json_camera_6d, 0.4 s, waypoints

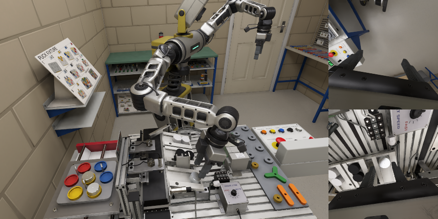R 121 199 639, -28 83 48, 8 52 -85, 47. L 539 -317 1078, 4 85 53, 53 -47 71, 110. Base. Camera 1485, -4 -85 -53
{"right": {"position": [0.121, 0.199, 0.639], "rotation": [0.957, 0.196, 0.215, 0.084, 0.523, -0.848], "gripper": 0.047}, "left": {"position": [0.539, -0.317, 1.078], "rotation": [-0.849, -0.250, 0.465, 0.526, -0.468, 0.710], "gripper": 0.110}, "base": [0.000, 0.000, 0.000]}

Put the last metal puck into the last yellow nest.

{"right": {"position": [0.111, 0.229, 0.651], "rotation": [0.957, 0.196, 0.216, 0.084, 0.523, -0.848], "gripper": 0.047}, "left": {"position": [0.539, -0.317, 1.078], "rotation": [-0.849, -0.250, 0.465, 0.526, -0.468, 0.710], "gripper": 0.110}, "base": [0.000, 0.000, 0.000]}
